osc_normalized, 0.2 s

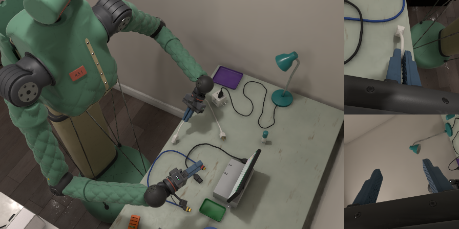R 684 37 323, 27 96 4, -20 10 -97, 69. L 411 292 122, -9 -64 -76, -99 14 0, 5. Camera 1088 -503 1663, -40 41 -82, 77 64 -6

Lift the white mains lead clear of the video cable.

[0.000, 0.000, 0.000, 0.000, 0.000, 0.000, -0.25, -0.014, 0.108, -0.165, 0.000, -0.004, -0.063, 1.00]
